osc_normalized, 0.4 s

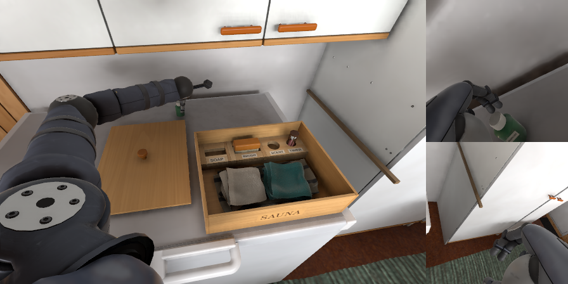R 436 -295 234, 0 0 -100, 100 0 0, 32, tips 15 23 124, 24 70 125, 6 71 125, -10 40 66, -21 39 60. L 602 599 59, 13 22 -97, -48 -84 -26, 55, tips 15 -12 125, 24 -81 126, 7 -82 126, -10 -40 66, -21 -39 59. Base. Head 37 45. Camera 117 50 544, 57 42 -71, 60 -80 0

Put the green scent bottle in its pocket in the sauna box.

[0.000, 0.000, 0.000, 0.000, 0.000, 0.000, 0.32, 0.000, 0.000, 0.000, 0.000, 0.000, 0.000, 0.000, 0.000, 0.000, 0.000, 0.000, 0.000, 0.000, 0.000, 0.000, 0.000, 0.000, 0.000, 0.000, 0.000, 0.000, 0.09, -0.001, -0.030, 0.000, 0.000, 0.039, 0.000, 0.000, 0.038, 0.000, 0.000, 0.000, 0.000, 0.000, 0.000, 0.000, 0.000, 0.000, 0.000, 0.000, 0.000]
